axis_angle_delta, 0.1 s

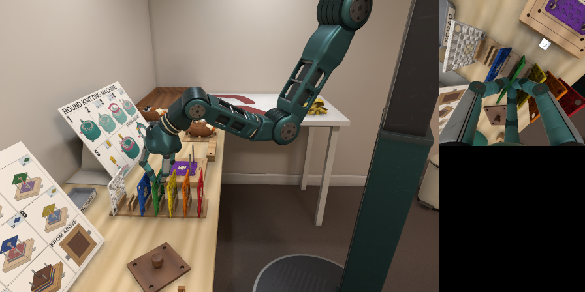R 434 371 104, 16 9 -98, -87 -46 -18, 3, tips 0 -14 153, 7 4 152, -7 4 153. Base. Camera -50 853 503, 47 -78 -41, -86 -51 -1

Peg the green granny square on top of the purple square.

position: 0.0 0.0 0.4; gripper: 3.8; thumb: 0.0 3.3 -2.2; index: -3.5 -2.0 -3.5; middle: 3.7 -2.1 -3.7
base: 0.0 0.0 0.0
